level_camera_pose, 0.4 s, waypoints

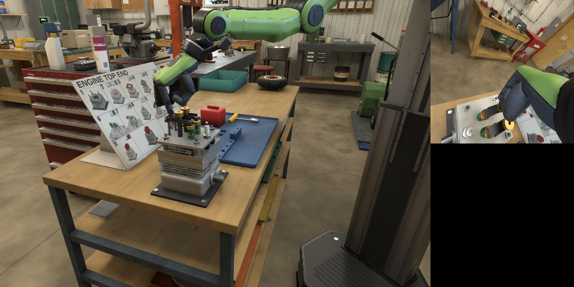R -100 203 621, 0 100 0, -91 0 -41, 0, tips 21 44 80, 16 52 126, 6 43 75, -10 40 66. Base. Camera 1240, 0 42 91, 100 1 0
R475551405500600500409500459000t500500500i500500500m500500500r500500500 B500500500

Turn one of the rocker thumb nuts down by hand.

R482550406500600500410500457000t500500501i501497499
